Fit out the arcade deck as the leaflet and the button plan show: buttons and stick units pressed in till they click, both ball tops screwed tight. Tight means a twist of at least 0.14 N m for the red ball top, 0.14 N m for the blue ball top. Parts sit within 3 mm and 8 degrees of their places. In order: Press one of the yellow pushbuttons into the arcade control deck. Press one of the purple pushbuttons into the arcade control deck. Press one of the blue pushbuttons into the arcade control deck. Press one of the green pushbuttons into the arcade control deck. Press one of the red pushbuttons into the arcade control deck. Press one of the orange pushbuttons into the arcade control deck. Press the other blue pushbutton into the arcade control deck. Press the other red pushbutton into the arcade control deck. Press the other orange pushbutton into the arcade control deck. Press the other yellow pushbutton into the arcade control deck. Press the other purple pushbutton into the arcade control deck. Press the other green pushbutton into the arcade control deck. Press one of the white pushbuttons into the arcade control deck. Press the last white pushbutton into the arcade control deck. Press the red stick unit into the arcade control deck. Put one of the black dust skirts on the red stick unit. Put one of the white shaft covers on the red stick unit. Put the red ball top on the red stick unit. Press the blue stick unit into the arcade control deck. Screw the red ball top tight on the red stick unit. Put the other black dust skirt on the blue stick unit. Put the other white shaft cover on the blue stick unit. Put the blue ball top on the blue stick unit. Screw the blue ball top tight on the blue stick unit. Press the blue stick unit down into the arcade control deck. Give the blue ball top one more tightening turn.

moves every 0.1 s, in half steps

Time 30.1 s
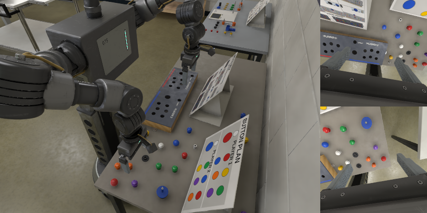C545 R477664344500600500457500410110e435557317 L532645444500600500456500410110e545553500

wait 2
R498500501
R496502500502500499500
R494504501504502500500e492500497
R491506500506504499500e490498498
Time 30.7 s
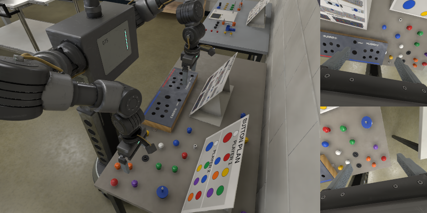C545 R476664345500600501456501410110e434557317 L532645444500600500456500410110e545553500

R489506500506504499500e488496499
R485508500509504500500e482498495
R481508502509504500500e478500495
R479510503513506499500e475500494
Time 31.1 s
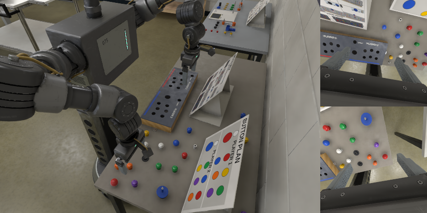C545 R473665344500600506454506412110e432556316 L532645444500600500456500410110e545553500

R477510503514506498500e471500493
R477512503514506498500e470500492
R476512504516508497500e465502491
R475512507518508496500e463502490
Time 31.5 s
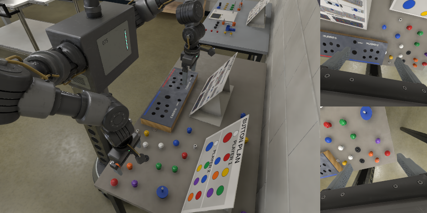C545 R469668345502599516450515414110e426557315 L532645444500600500456500410110e545553500

R473512508522510495500e458504490
R474512510522510495500e458504490
R474510511523512492500e454506490
R476508515524512489500e449510490
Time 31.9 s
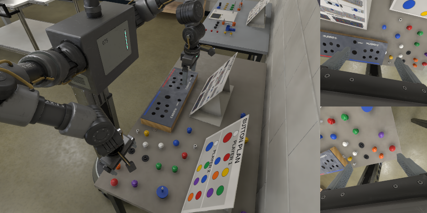C545 R464670347507595529445528421110e418557313 L532645444500600500456500410110e545553500

R476506515526514489500e448510491
R477506517527514486500e446512491
R480502518528516483500e444514492
R482500519529516481500e441518491
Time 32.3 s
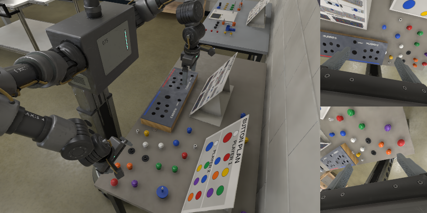C545 R460671350519588544442546433110e408560311 L532645444500600500456500410110e545553500

R484498518530518478500e439522492
R484494518529518476500e440524494
R488492516528520474500e438528495
R489488516526520471500e441530496
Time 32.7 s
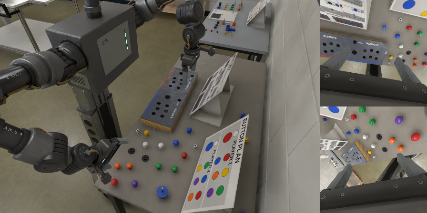C545 R457670353538574556444566450110e396564310 L532645444500600500456500410110e545553500

R490486513526522469500e439536496
R491480510525524467500e438538499
R490478507524526465500e438542499
R491476504521526464500
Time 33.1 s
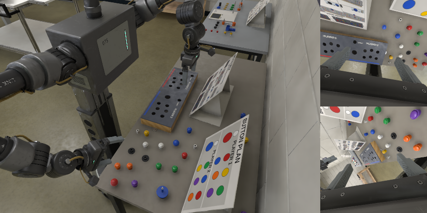C545 R455667355560554559454584471110e385571310 L532645444500600500456500410110e545553500

R489476500519528465500
R488476497517528464500e449556503
R484474494515530465500e450556505
R481474491512532464500e452562506
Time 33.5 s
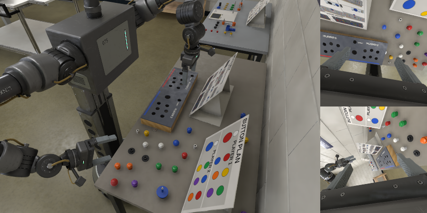C545 R453662355581531550471595488110e375580310 L532645444500600500456500410110e545553500

R475474489511532465500e457560506
R473478488509532465500e463566506
R474482492506530469500e469566505
R490494511500520471500e472574506
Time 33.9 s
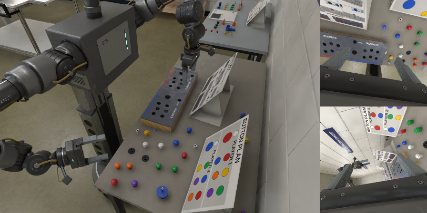C545 R448658352594509534491600497110e368591311 L532645444500600500456500410110e545553500

R516508537494502476500e483576506 Le500502500
R543520562490482483500
R555522574487470486500
R559522579484464488500
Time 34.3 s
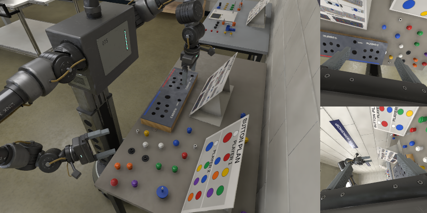C545 R454660362592499539505600492110e367605312 L532645444500600500456500410110e545553500

R556516580481462487500e528554494
R550512578476460486500e542544490
R548508577473458484500e551538486
R544508574471458484500e557532486
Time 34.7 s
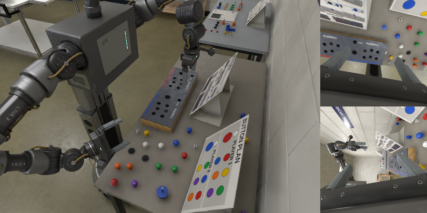C545 R464663377579497561519596481110e374615310 L532645444500600500456500410110e545553500

R538508571469456483500e557526486
R533508564467456484500e563518485
R527508556464456483500e568510485
R522508549463458481500e571500483
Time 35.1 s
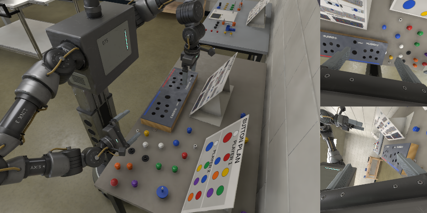C545 R471664389559504581536588469110e386619307 L532645444500600500456500410110e545553500

R517508538461458480500e574490484
R514512531459458481500e577482485
R513512518457458482500e575472486
R510512509457460482500e572468490
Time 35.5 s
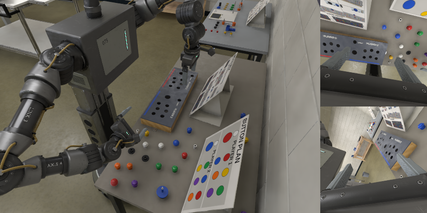C545 R474666396537520591557572461110e400617304 L532645444500600500456500410110e545553500

R510510498455460483500e568462491
R510510487455462483500e567454494
R509508476453464484500e568444496
R510506467454466485500e563438498
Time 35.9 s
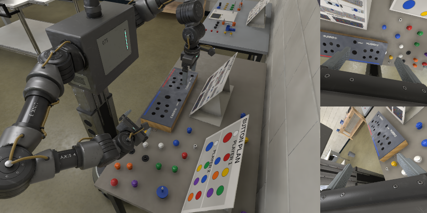C545 R476668393518544588574553459110e412608303 L532645444500600500456500410110e545553500

R510502458454468485500e553436501
R511496451455468487500
R510492445455470487500
R511486440454472490500e542432510
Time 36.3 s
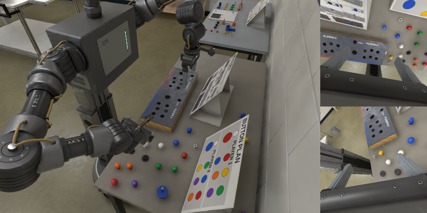C545 R478668385506567574586533463110e421596303 L532645444500600500456500410110e545553500

R511484436457476491500e537426514
R510478434457478493500
R511474432459480492500
R510468434460480494500
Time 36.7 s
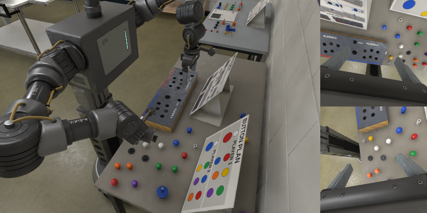C545 R480664372501585553593518469110e427583306 L532645444500600500456500410110e545553500

R508466435463482495500
R507464438463486497500e515436519
R506462440465488496500e509438520
R503460444468490497500e507442521
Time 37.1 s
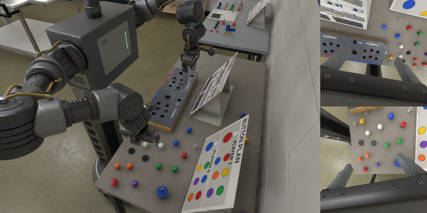C545 R481657359500595531597508475110e429572309 L532645444500600500456500410110e545553500

R503460448471490498500e504452518
R502462451473492499500e504456518
R501464458478492499500e501460517
R501464462479494498500
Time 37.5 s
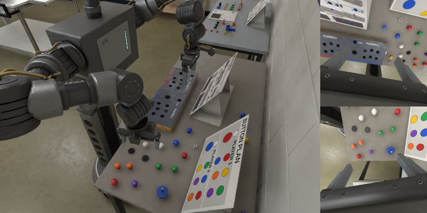C545 R481650350500599514598503480110e429563312 L532645444500600500456500410110e545553500

R499468468482496499500
R499472472485496500500
R498476477487498501500
R499482483489498500500
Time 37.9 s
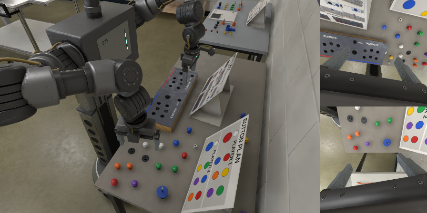C545 R481644344500600504598501482110e428558314 L532645444500600500456500410110e545553500

R499488487491498500500
R499492492
hold
hold
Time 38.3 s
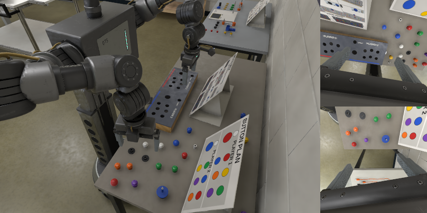C545 R481642342500600500599500483110e428557315 L532645444500600500456500410110e545553500

hold
R499518503500500500460 L487514495500490500460
R495538504500500500460 L473532488500482500460
R487570506500500500460 L453560479500476500460
R482592504500500500460e516548482 L440578470500476500460
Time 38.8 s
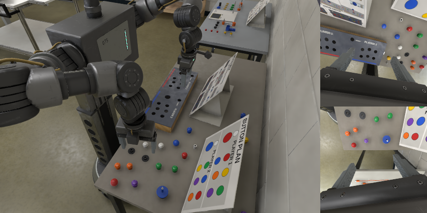C545 R480648343500600500599500483085e430560314 L528650442500600500465500406083e546557495

R480608504500500500460e522560481 L430590466500476500460
R480612504500500500469e522562481 L425592465500476500470
R479612507e522584479 L424594466500474500500
R480612509e516594477 L424592466500474500500
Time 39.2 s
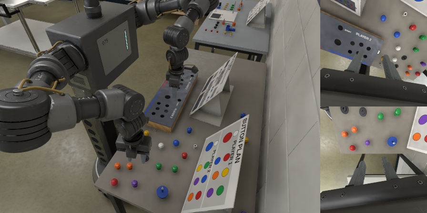C545 R476669344499600500599500483040e434573310 L514668435500600500481500402040e546569478

R478614510 L425592465497476499500
R479614507e509600485 L425592465497476499500
R479612507 L426594467500476500500
R480612509 L424594466500474500500
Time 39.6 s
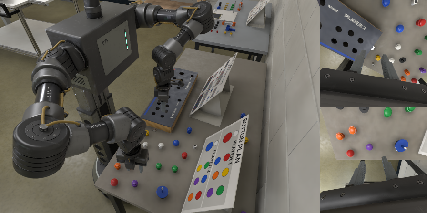C545 R473691346499600500599501483040e437592307 L500686429500600500497500400040e541585461

R482606508 L424594466500476500500
R482594508 L426592467498476501500
R485572507 L430588470498476501500e451606449
R491550504e487550499 L435580472497476499500e456600460
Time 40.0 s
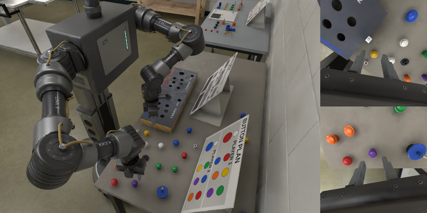C545 R469710347499600500599501483040e438605308 L486703422500600500514500401040e532603448

R497526503 L448562477499480498500
R498510501 L465544485499484498500
L481522491
hold
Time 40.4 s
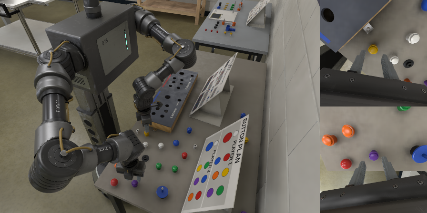C545 R469713347500600500599500483040e437610308 L478713419501600500524500403040e525614444

hold
hold
hold
L499520503e505530511
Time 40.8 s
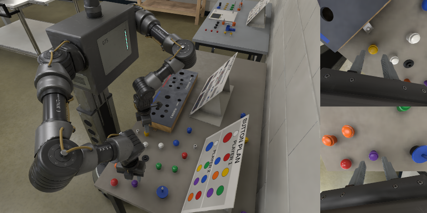C545 R469713347500600500599500483040e437610308 L478713419501600500524500403040e525615444

L499540503e503554516
L500546504e501558517
L501536502
L501522502
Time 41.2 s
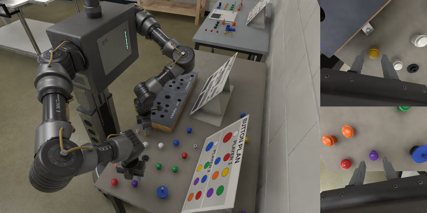C545 R469713347500600500599500483040e437610308 L478720419500600500524500403040e525624446

L500510500500500500500
hold
hold
L500500500
L500500500500500500460
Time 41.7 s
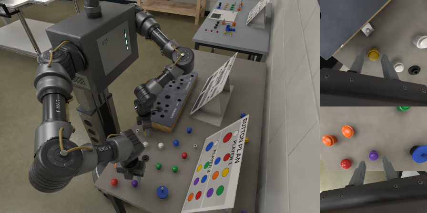C545 R469713347500600500599500483040e437610308 L478722419500600500524500403040e525625446

hold
L498500501
hold
hold
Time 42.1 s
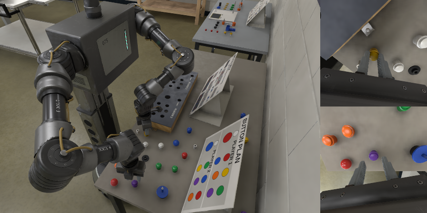C545 R469713347500600500599500483040e437610308 L478722419500600500524500403020e525625446

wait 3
R499522503 L501480502500490500500
R499542503 L503456503500478500500
R499546503 L515426513500472500500
R500534500 L531410526500470500500e540420517
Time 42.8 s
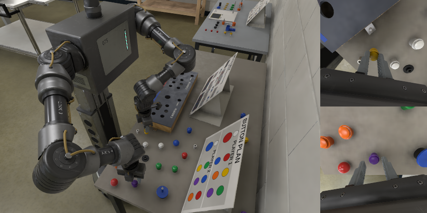C545 R469719347500600500599500483040e438614308 L479714420500600500535500406020e527620447

R501520502 L553414546500472500500e555406535
R501510502502500499460 L572430562500472500500e565416557
L584452576501472502500
L590472580501470502500
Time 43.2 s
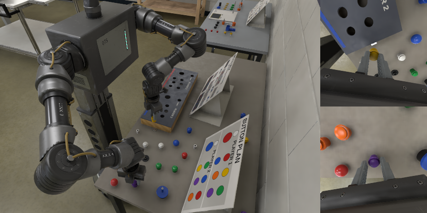C545 R469722347500600501599500483024e437616309 L491700430500600499552499414020e539605457

L593488586501470502500
L592496588502470499500
L587498593502472499500
L582498595502472499500
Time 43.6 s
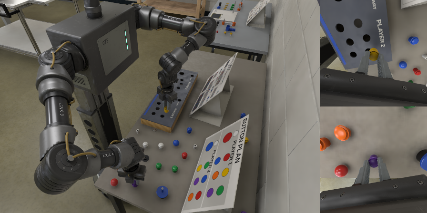C545 R469722348500600501599500483020e437616309 L508699447500600500567500426020e552603479

L573500601500472500500
L565500607500472500500e531488637
L559500612500470500500
L551498615500470500500
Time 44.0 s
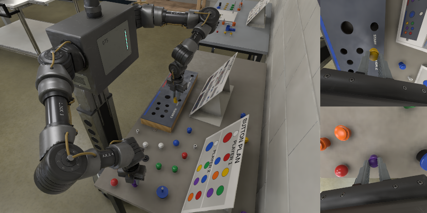C545 R469722348500600501599500483020e437615309 L521699466500600500580500440020e558601506

L542498619502470499500
L534498621502472499500
L527498624502472499500
L521500622500472500500e464494654
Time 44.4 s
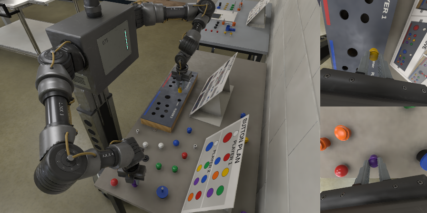C545 R469722348500600501599500483020e437616309 L529698489500600500590500456020e556600535

L519504621500472500500e448494648
L517510613500472500500e441504642
L515518596500472500500e436522621
L512526576500472500500e445526597
